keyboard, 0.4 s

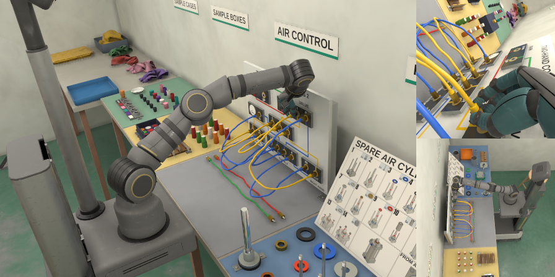R 205 599 1213, 27 95 14, -46 0 89, 6, tips 14 32 104, 21 51 106, 3 51 105. Base. Camera 881, -6 48 88, 99 12 0

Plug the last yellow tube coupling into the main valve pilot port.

> i2 l3 z19 thumb -1 -17 4 index -1 12 2 middle 0 7 2
